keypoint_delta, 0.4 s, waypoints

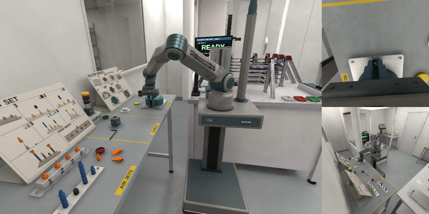R -86 388 1079, -1 100 0, -97 -1 24, 14. Base. Camera 420, -2 35 93, 100 5 0

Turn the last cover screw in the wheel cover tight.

R490500497497499501506500499 B500500500
